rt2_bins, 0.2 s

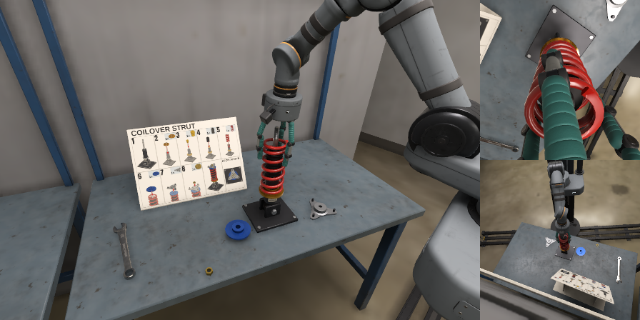R 591 -3 250, 7 1 -100, -58 -81 -5, 79. Base. Camera 156 535 646, 64 -57 -52, -67 -74 0

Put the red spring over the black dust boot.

0 128 128 127 128 128 128 117 128 128 128
